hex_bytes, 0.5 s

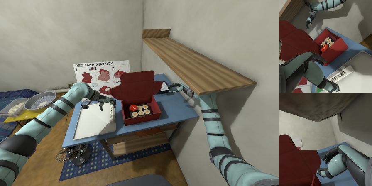R 215 402 479, -90 42 12, 13 0 99, 26, tips 13 20 105, 18 58 106, 3 58 105. L -196 495 388, 0 100 -1, -93 0 -37, 70, tips 13 2 104, 18 -81 105, 3 -81 105. Base. Head -11 36. Camera 1386, 1 68 74, 100 -2 0

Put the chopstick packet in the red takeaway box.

7F98077FE800800800AF68008008008008008008008008006497BB9638027FDA2120C800800800800800800800800800800800800800800
